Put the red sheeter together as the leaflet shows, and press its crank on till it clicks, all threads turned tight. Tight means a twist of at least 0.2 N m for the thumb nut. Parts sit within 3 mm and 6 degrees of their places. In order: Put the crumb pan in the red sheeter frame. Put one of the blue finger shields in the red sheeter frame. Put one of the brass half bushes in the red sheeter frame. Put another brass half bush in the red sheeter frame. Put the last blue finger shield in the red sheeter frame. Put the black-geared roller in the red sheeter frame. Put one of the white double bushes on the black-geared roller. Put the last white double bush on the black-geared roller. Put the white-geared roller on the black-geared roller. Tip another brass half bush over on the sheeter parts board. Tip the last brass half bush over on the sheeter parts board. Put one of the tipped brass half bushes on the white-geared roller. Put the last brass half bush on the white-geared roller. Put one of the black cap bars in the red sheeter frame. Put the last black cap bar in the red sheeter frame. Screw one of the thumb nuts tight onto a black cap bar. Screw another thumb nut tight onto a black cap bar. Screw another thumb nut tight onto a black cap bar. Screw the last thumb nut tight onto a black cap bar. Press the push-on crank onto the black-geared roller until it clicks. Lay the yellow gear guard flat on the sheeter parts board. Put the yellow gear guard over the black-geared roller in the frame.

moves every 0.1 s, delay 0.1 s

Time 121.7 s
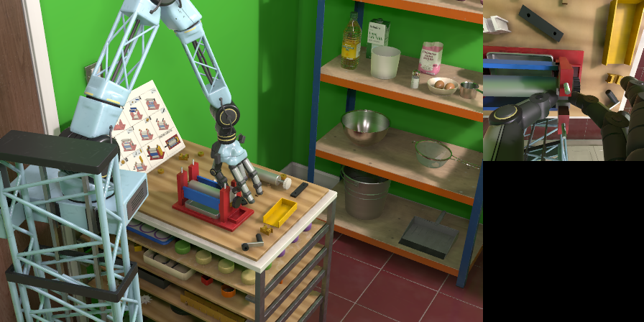C530 R486800719506600498583494445016t500479675i530594676m500518677r470601675e436626704

Rt500499500m500501500
Rt500498500i500502499m500501500
Rt500494500i500507497m500506500r500505497
Rt500493500i500518490m500508500r500513491
Rt500495500i500520488m500506500r500511493
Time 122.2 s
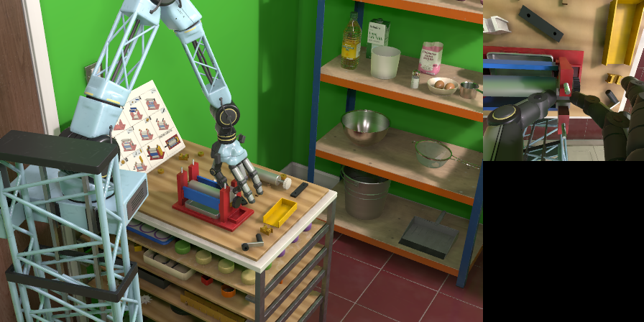C530 R486800719506600498583494445021t500476676i530596675m500521677r470603673e436626704

Ri500518488r500514490
Ri500513491r500511491
Ri500509493r500509492
Ri500505495r500505496
